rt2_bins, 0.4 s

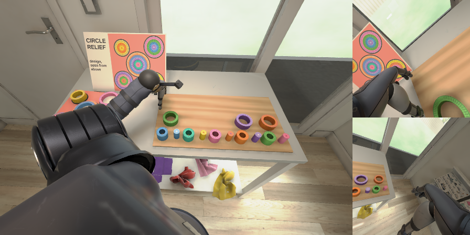R 499 -101 348, 0 0 -100, 100 0 0, 96, tips 15 -12 123, 21 106 124, 4 106 125, -13 107 122, -28 104 102. L 395 503 77, 0 1 -100, -72 -70 0, 86, tips 15 4 125, 24 -97 126, 6 -97 125, -10 -40 66, -22 -39 59. Base. Head 49 52. Camera 99 57 609, 40 47 -79, 75 -66 0

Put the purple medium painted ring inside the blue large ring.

0 128 128 128 128 128 128 0 128 128 128 128 128 128 128 128 128 128 128 128 128 128 128 182 71 128 128 128 80 29 128 128 128 128 128 128 128 128 128 128 128 128 128 128 128 128 128 128 128 128
